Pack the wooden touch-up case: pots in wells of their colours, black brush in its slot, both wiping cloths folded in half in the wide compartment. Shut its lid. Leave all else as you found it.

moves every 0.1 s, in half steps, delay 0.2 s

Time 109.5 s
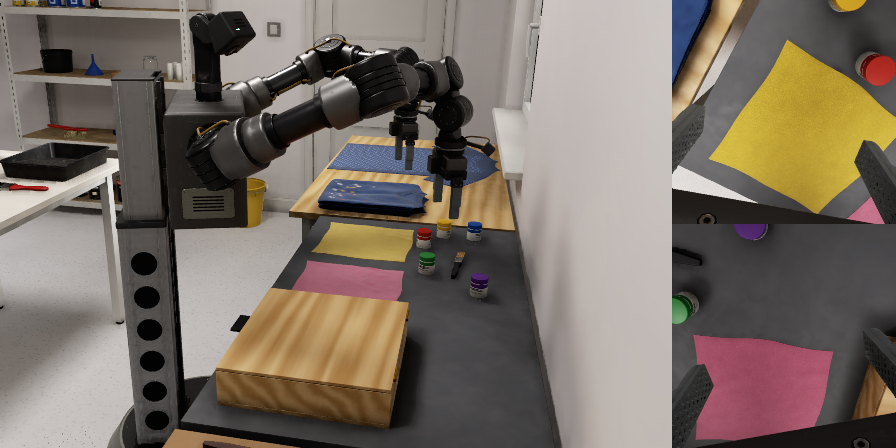C520 R564620597500600500515500401110e519546555 L552624714500600500515500401110e498550743

hold
R500496500 L500496500
R500484500e500486500 L500486500e500486500
R500470500e500470500 L500470500e500470500
R498456500e500456500 L498456500e500456500
R498446500e498450502 L498446500e498450498
R500446500e498452502 L498446500e500452498
R500454500e500456500 L500452500e500456498
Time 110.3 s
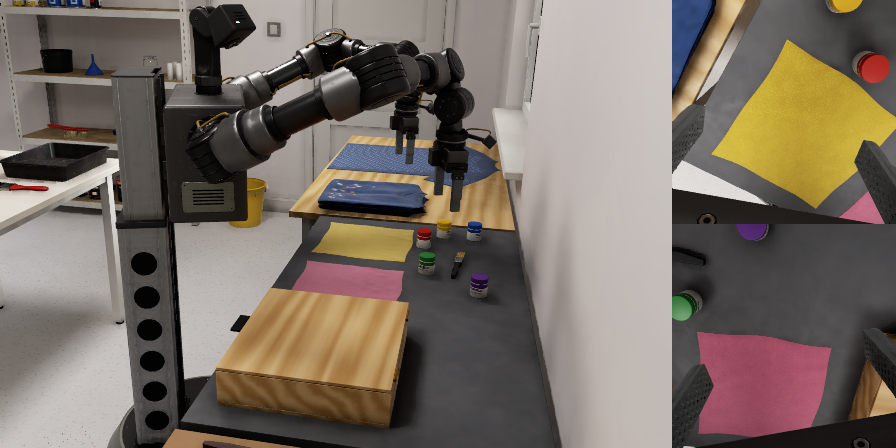C520 R564614597500600500515500401110e519540555 L552618714500600500515500401110e498544743

R500460500e500458500 L500460500e500458500
R500458500e500458500 L500460500e500458500
R500458500e500458500 L500458498e500458500
R498456500e500458500 L500454500e500456500
R500456500e500456500 L500454500e500456500
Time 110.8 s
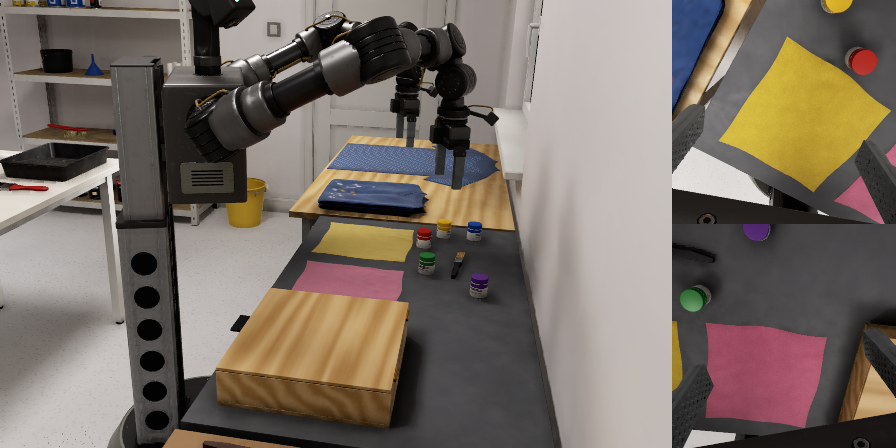C520 R564602597500600500515500401110e519529556 L552606714500600500515500401110e498533742

R500456500e500456500 L500456500e500456500
R500456500e500456500 L500458500e500458500
R500462500e502460498 L500462500e500460502
R500474500e504468496 L500474500e502468504
hold
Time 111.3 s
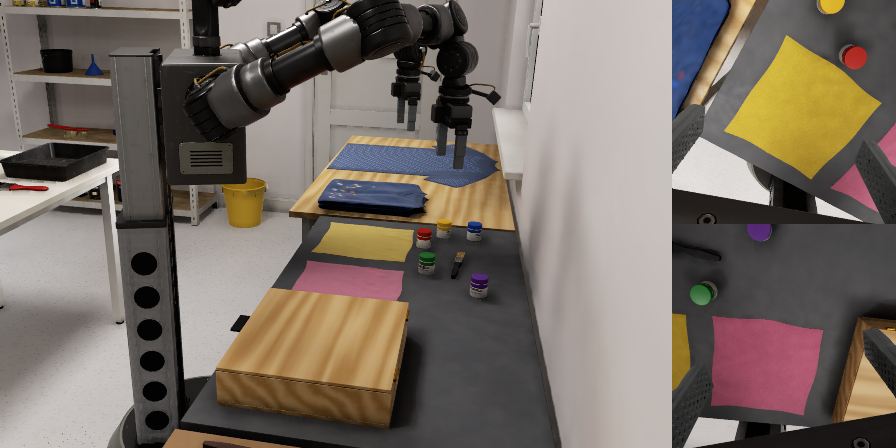C520 R564590597500600500515500401110e519517555 L552595714500600500515500401110e498521742

hold
R500500500 L500500500
hold
hold
hold
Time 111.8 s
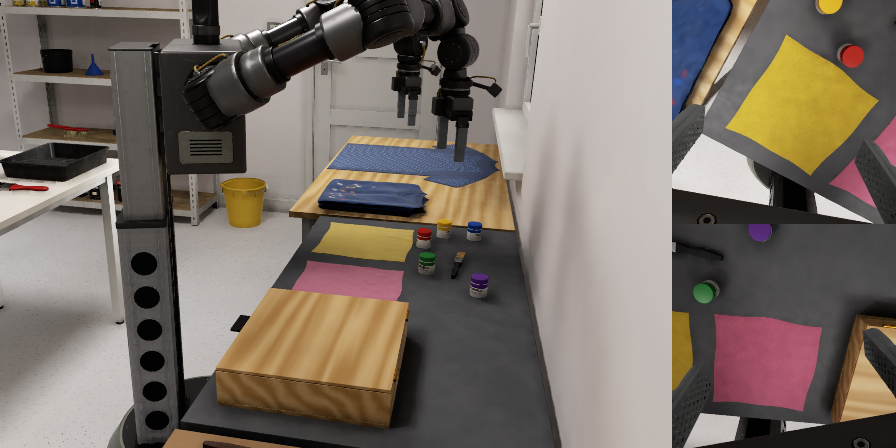C520 R564588597500600500515500401110e519513555 L552592714500600500515500401110e499518743

B496500495
B487500481
R498498496 L498498498 B475501463
L493494492 B465502446
R487494489 B459502437
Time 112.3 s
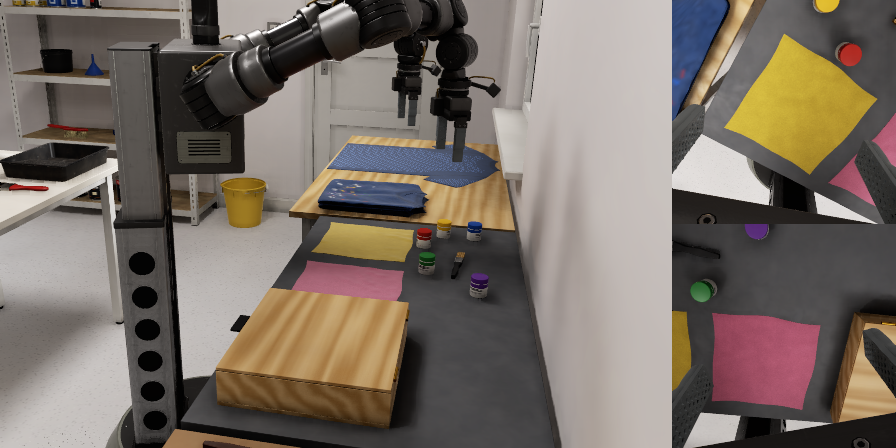C520 R562588594500600500513500401110e515513553 L552592712500600500513500401110e498517741

B456503436
B458502439
B466502451
B477501466
B489500484
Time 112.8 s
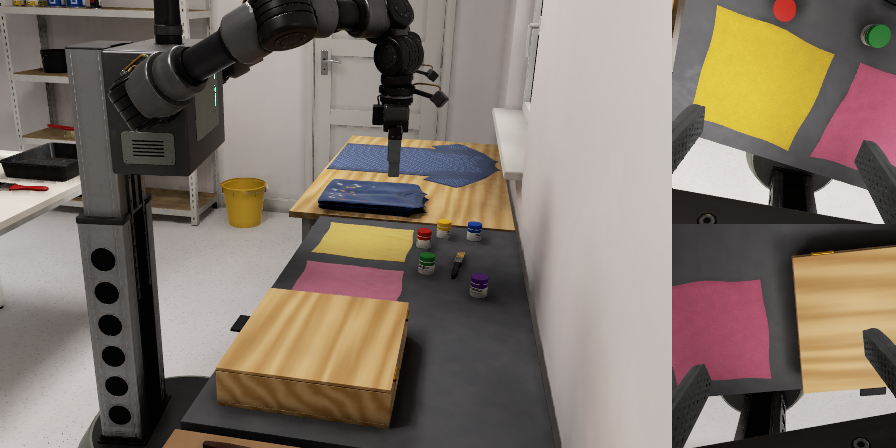C520 R526587560500600500491500400110e473513531 L542591678500600500491500400110e497517718

R508504503 L506504504 B498500491
B503500484
B505500470
L500498494 B507500457
R493498492 B508500445
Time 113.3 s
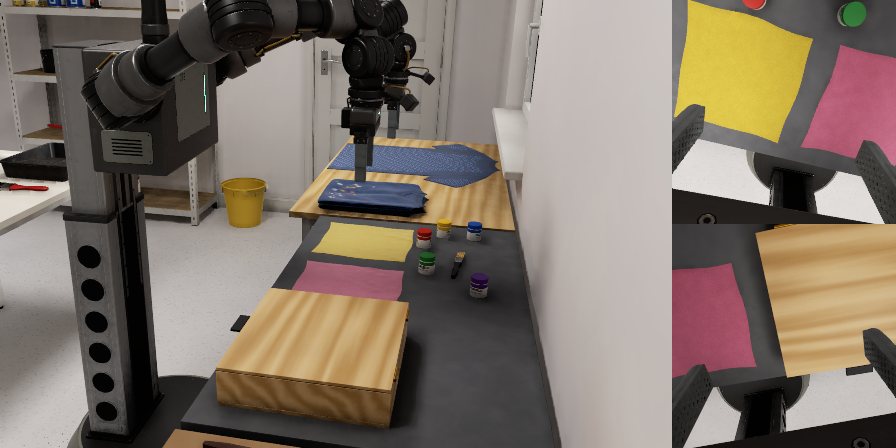C520 R514587552500600500483500401110e459513526 L540592667500600500483500401110e497517711

R495500492 L497498492 B510500435
B511500429
B512499423
R500498500 L500500500 B512499419
B512499421
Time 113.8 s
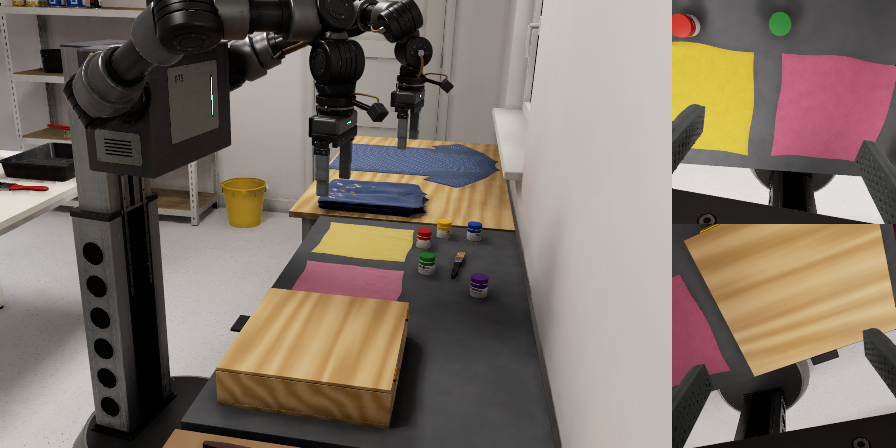C520 R497587526500600500464500407110e438513512 L546591634500600500464500407110e513517685

B513499421
B512499426
B511500431
B509500440
R500498504 L500498504 B508500449
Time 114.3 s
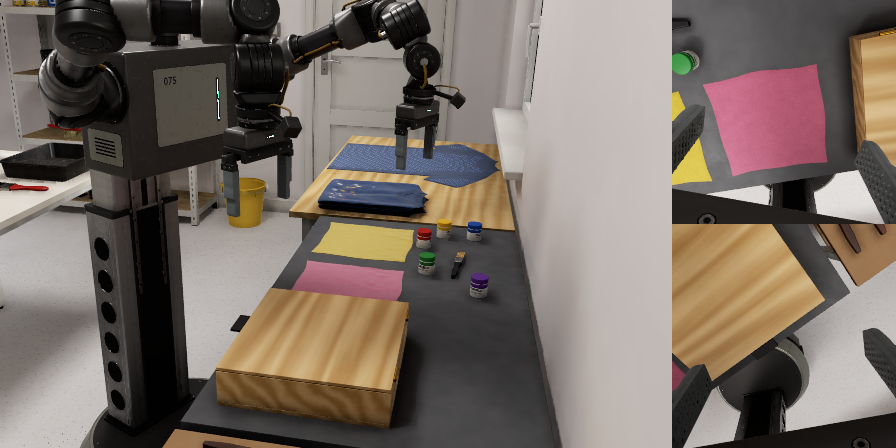C520 R466587496500600500439500421110e406513500 L543591586500600500439500421110e526517645

L500498504 B506500461
R502500504 B504500474
L502500504 B502500488
R504498506 L502500506
R504496504
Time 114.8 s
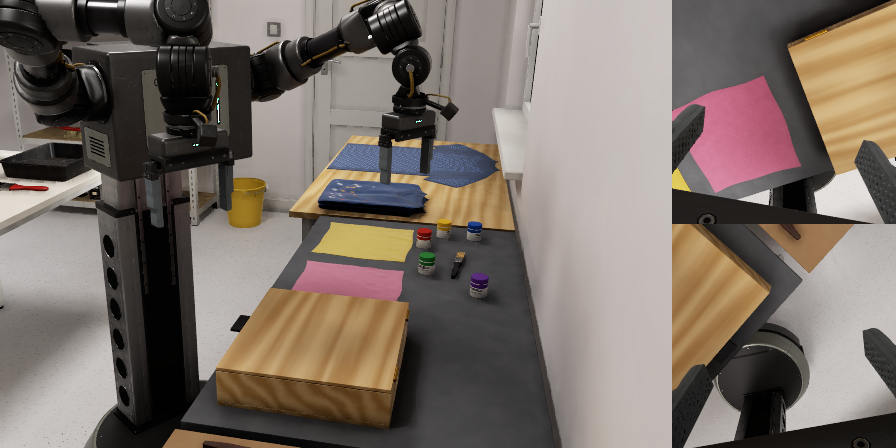C520 R445587484500600500427500432110e385513497 L535591560500600500427500432110e528517620

R502498502
L500500500
hold
hold
hold
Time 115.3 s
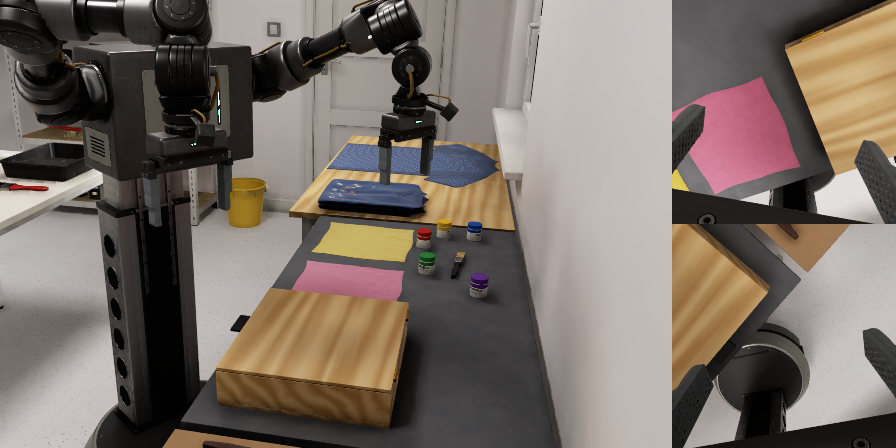C520 R445587484500600500427500432110e385513497 L535591560500600500427500432110e529517620

hold
R507524508494492500470e506496504 L519512511498500498460e507496515
R511550515488482503500e513492509 L538528519496500496500e514492531
R516574529484474503500e521500506 L557544534494500496500e526502546
R521584542482468499500e524516500 L570554545492498497500e538518555
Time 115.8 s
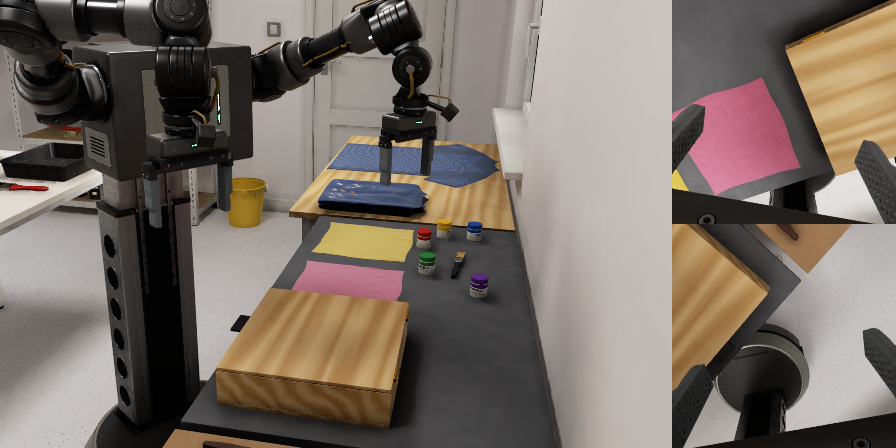C520 R445589484500600499428499431104e386513497 L537592560500600500427500432110e529517621

R522592556484466495500 L576560552492498495500
R521590565485466493500 L572564555491498493500
R514586575491466491500 L567566559491498493500
R509578584495468488500 L563564563491496493500
R503570592501470486500 L562564569491494493500
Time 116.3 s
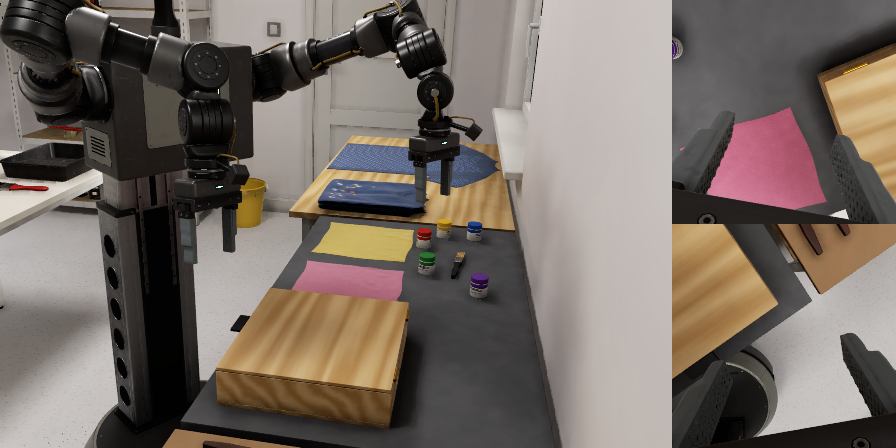C520 R450610495503599484449488415080e392518497 L554606571505600493427499431070e538522635

R498564600505472486500 L558564574491494493500
R490556601507474485500 L550564576491494491500
R486548599509478487500 L546564579493494490500
R485534585511484489500 L540560579493492490500
R487524565509488491500 L534556578495492492500e511550583
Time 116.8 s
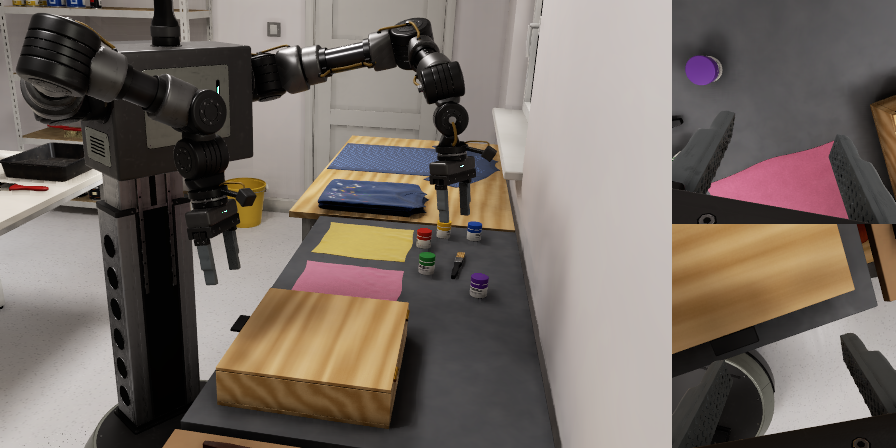C520 R451627517517598486470492405080e397530494 L568621587511599487430498429070e547534655

R491512535 L525544566495492492500
R495504512502498498500 L518534551498494494500
L508518527
L503506510
hold
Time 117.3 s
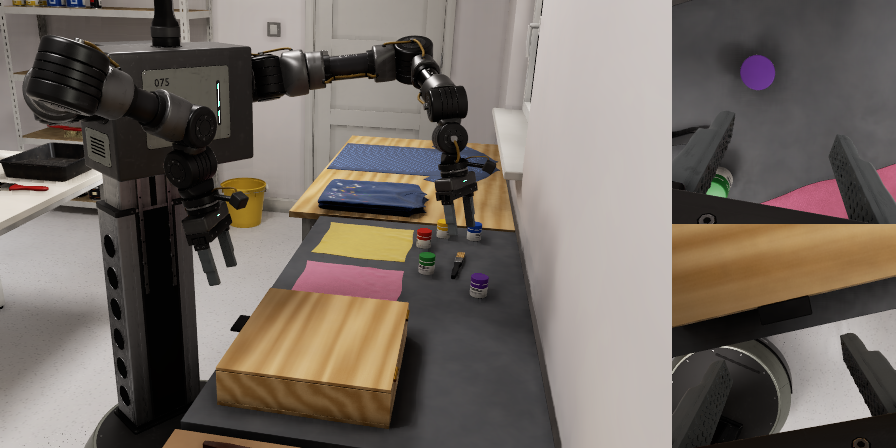C520 R448634533525597494480499402080e400536494 L577636607519597483435500424070e550545673

R500500500
hold
R504512500
R508532497
R512552497
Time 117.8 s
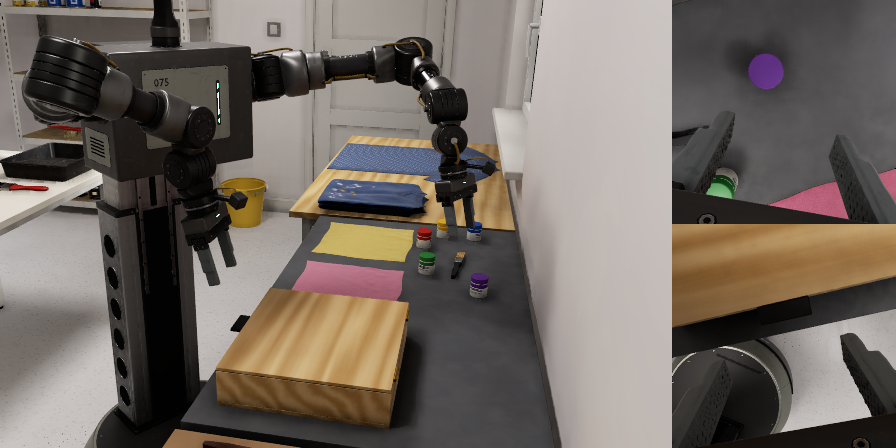C520 R448634533525597495480500402080e399536494 L577637608520597483435500424070e550546674

R516566495
R516572495e512558497
R516572495500498500500e514558501
R516566497e510554503
R514558497e508552501
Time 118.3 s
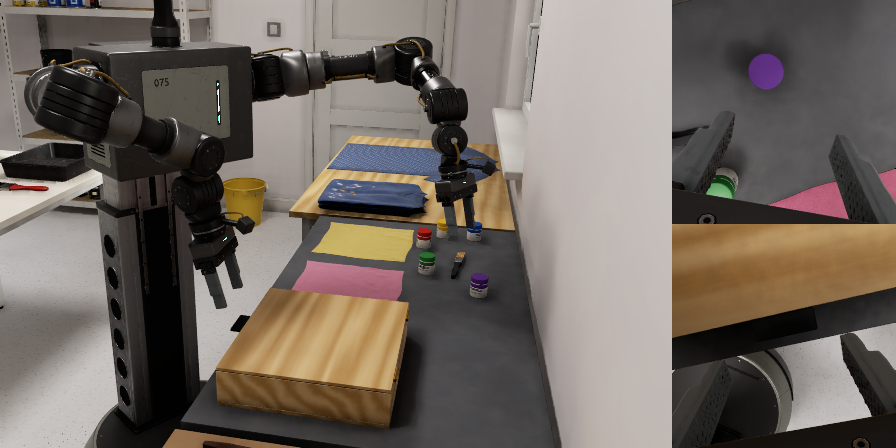C520 R451647532525597495480500402080e403548493 L577637608520597483435500424070e550545674

R510540497e506534500
R506524498
R502512500500500500476
R502504500
hold
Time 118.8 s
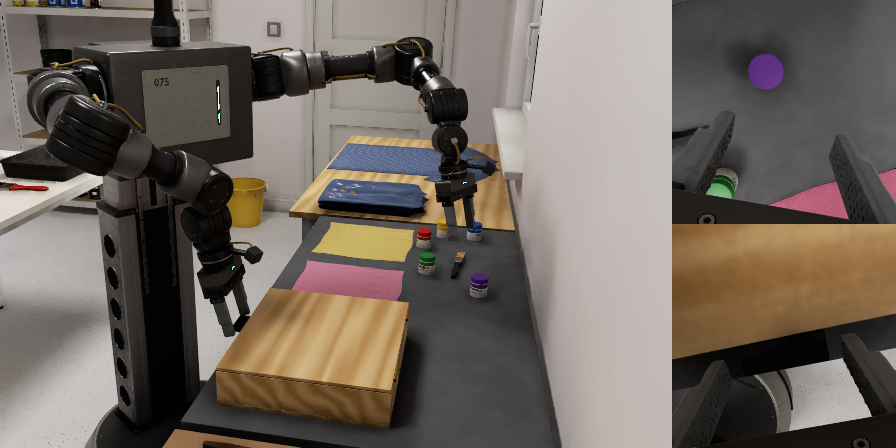C520 R454660531525597495481500402080e405559494 L577637608519597483435500424070e550545674

R500500500
hold
hold
hold
hold
